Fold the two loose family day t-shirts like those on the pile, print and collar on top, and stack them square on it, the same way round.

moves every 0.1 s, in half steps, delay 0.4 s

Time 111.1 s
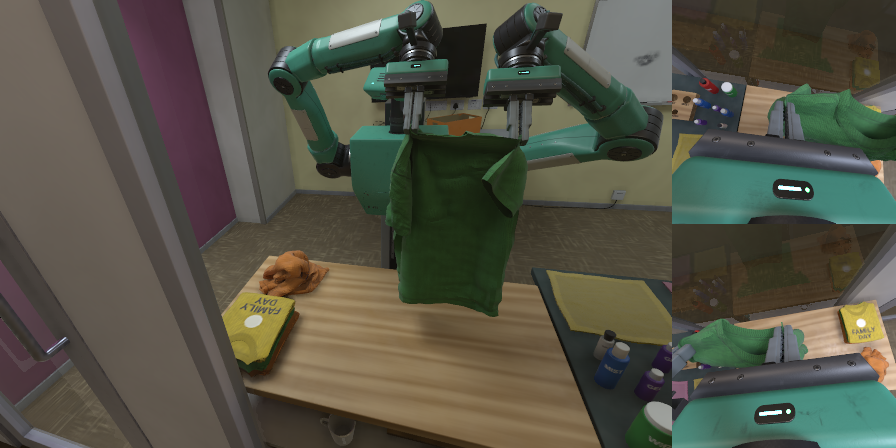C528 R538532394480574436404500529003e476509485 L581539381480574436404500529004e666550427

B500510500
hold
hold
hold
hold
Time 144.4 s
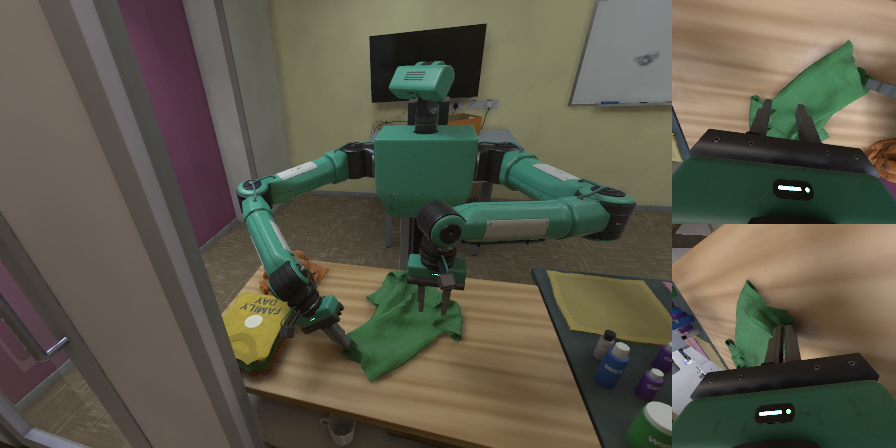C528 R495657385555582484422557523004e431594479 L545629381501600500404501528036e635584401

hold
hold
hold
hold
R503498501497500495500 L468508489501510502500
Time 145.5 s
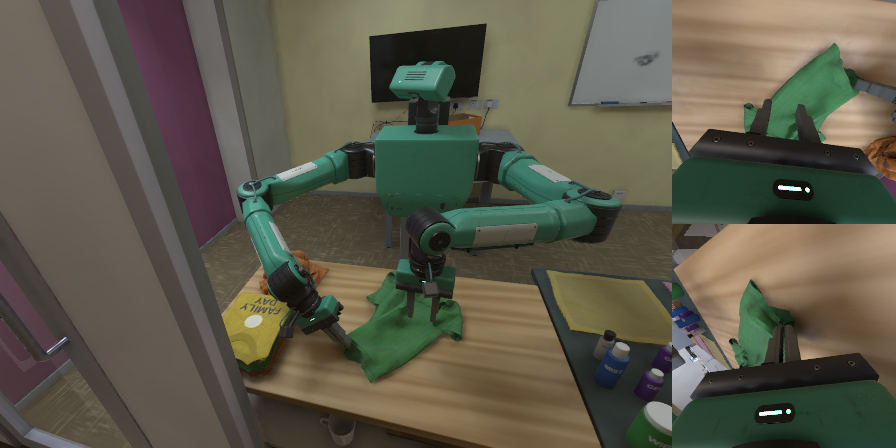C528 R495657385560578482426563523004e430597481 L534632376500600501408500540036e624585401

R501496502496500486500 L457528485498522501500
R503496501496500486500 L466530489498524501500
R505498502495500489500 L474532492499522503500
R504498503497500493500 L482534495499512503500
L486536498498504501500
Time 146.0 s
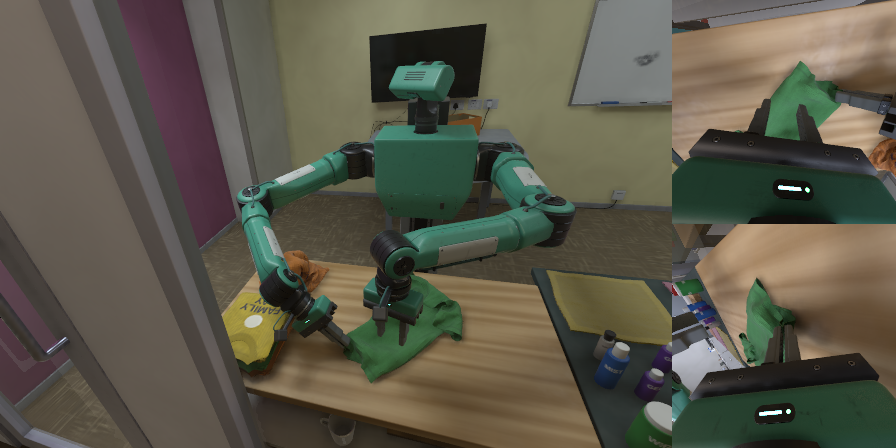C528 R495656385570569479434573520004e429603484 L518639371500600500419500559039e606588404

L487538500
L490540498500500500500
L493544499
L496544502
L501526502
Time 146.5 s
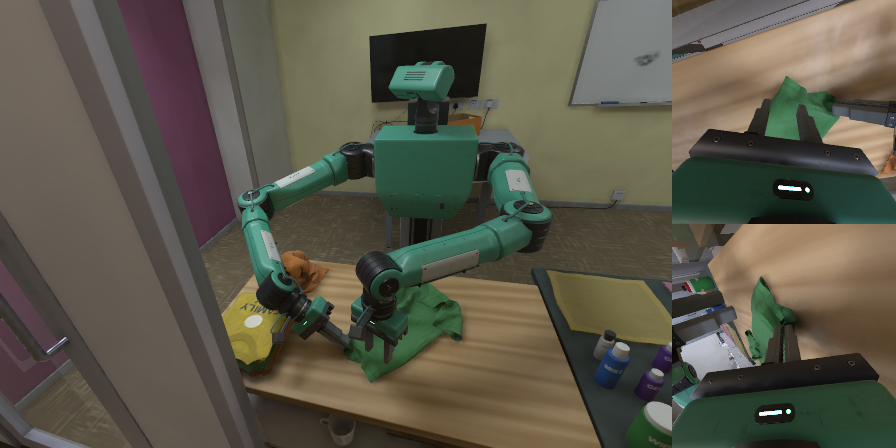C528 R495656385574564478439577518004e428605486 L512650369500600500426500567039e599593407

hold
hold
hold
hold
R503498501
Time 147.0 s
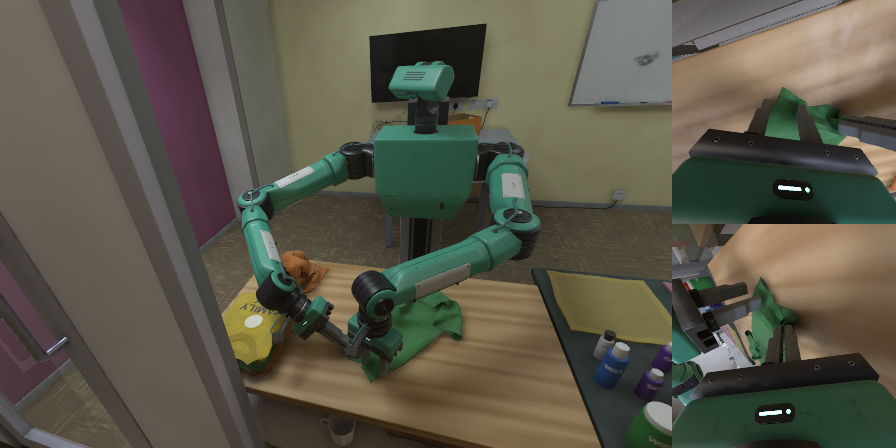C528 R495656385574564478439577518004e428605486 L511658369500600500426500567039e596598408

R504498500 L504496500
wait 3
L504500505
L507502510
L510504511
hold
L504502503
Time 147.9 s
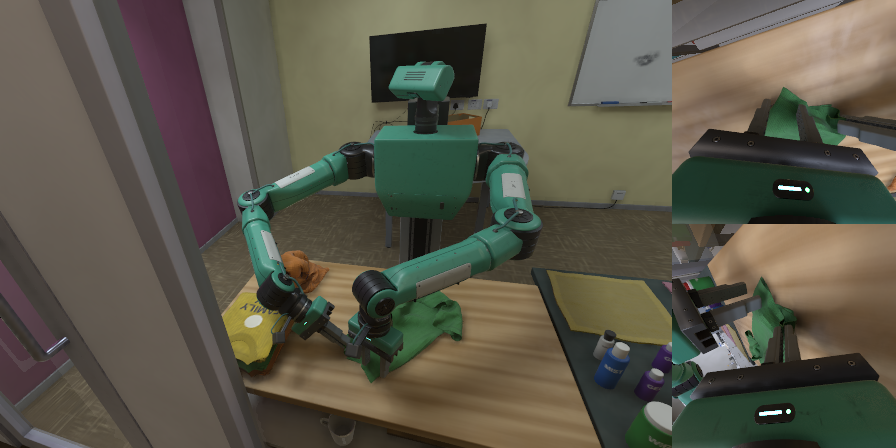C528 R496656385574564478439577518004e428605485 L511658369500600500426500567039e597597408

L501504502
L501504502
L502504504
L504504503
L503502501
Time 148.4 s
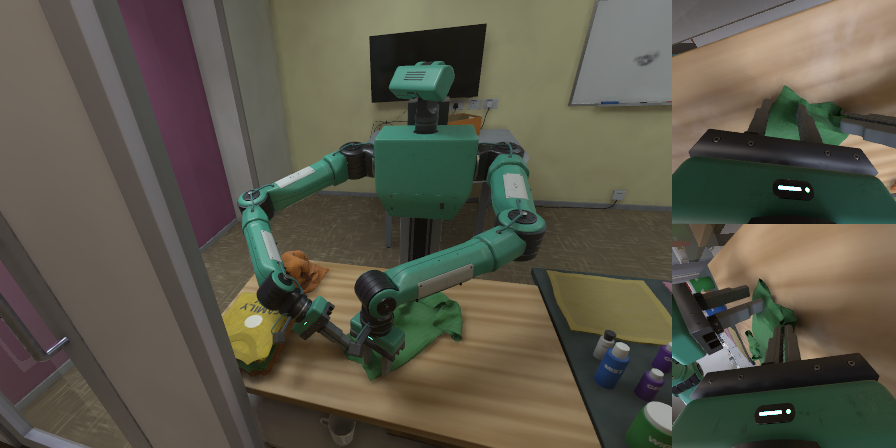C528 R496656385574564478439577518004e428605485 L512660370500600500426500567039e598598407

L503502501
L503504501
L501504502500500500494
L500504504
L500504504500500500494
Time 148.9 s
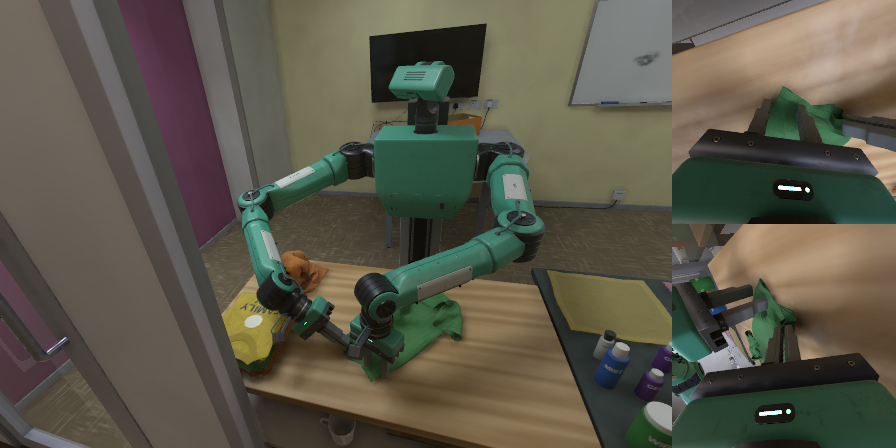C528 R496656385574564478439577518004e428605485 L512661370500600500426500567039e598599407

L500504504
L500504504500500500493
L500504504
L500502504498500501493
L498502505
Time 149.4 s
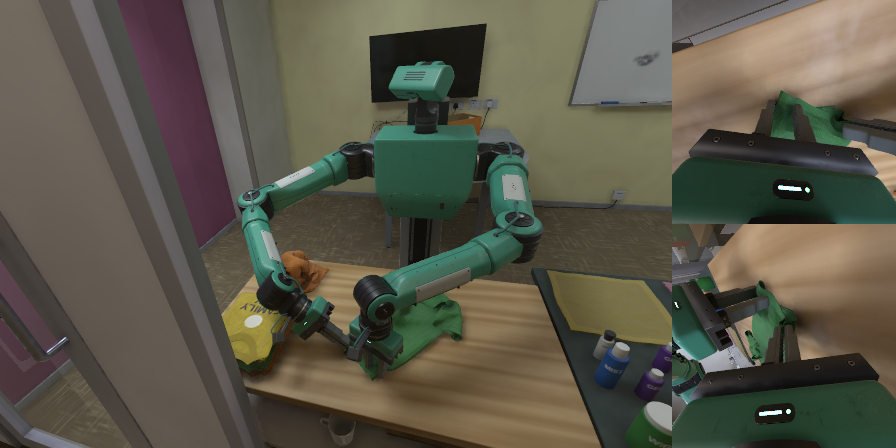C528 R496656385574564478439577518004e428605485 L512663370500600500426500567027e598600408

L500502504500500500493
L498502505500500500494
L500502504500500500495
L500504504
L500504504
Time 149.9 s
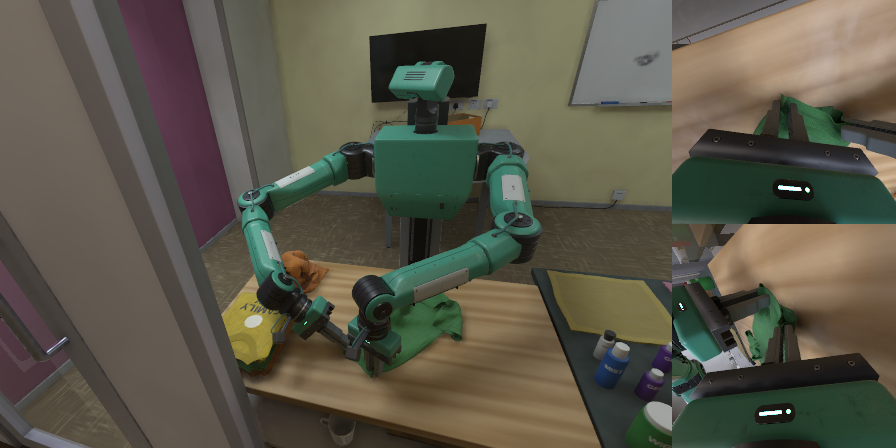C528 R496656385574564478439577518004e428605485 L511663371500600500426500567005e597600408

L500502504
hold
L502504504
hold
hold
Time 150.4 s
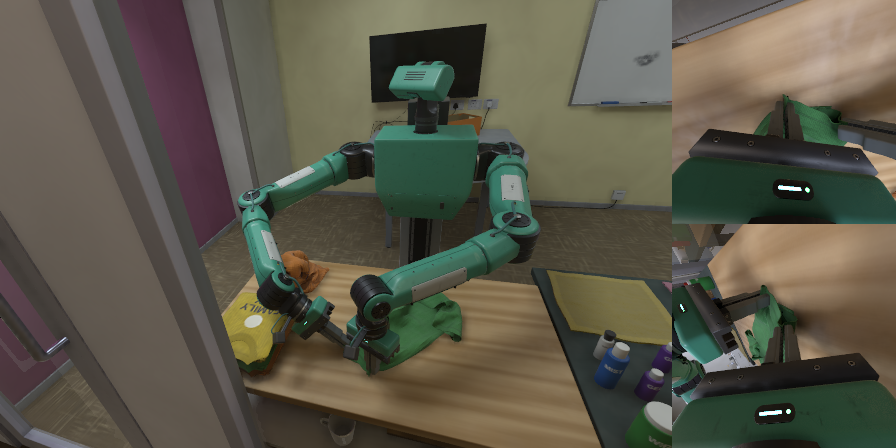C528 R496656385574564478439577518004e428605485 L510663372500600500426500567004e596600408

R503468507498496501500e498480496 L505468511498494501500
R504438514495490503500 L509432518496490502500
R506424517495488503500 L510410522495488503500
R507428519495488503500 L512412525495488503500
R506428517495488503500 L511414524495488503500
R505428520495488503500 L510416526496490502500
